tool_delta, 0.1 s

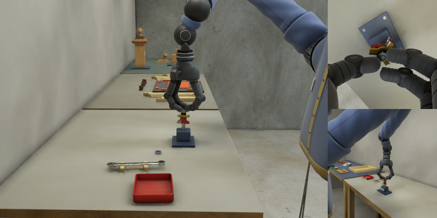R 73 321 1313, 1 100 0, -82 0 57, 3, tips 0 -14 159, 15 14 161, -15 7 158. Base. Camera 440, 0 23 97, 100 1 0

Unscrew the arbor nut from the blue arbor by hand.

R501497500499500540508t500495500i500505500m500506500 B500500500
